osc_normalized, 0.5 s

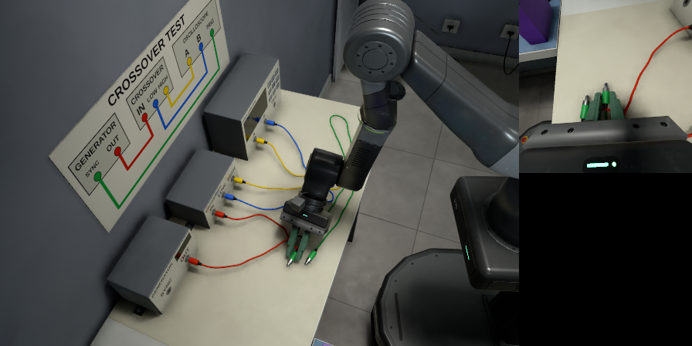R 555 49 17, 28 63 -72, 92 -40 0, 14. Camera 522 497 938, 12 -59 -80, -99 -8 -9

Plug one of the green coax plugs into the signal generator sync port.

[0.023, 0.014, 0.060, -0.003, 0.024, -0.081, 1.00]
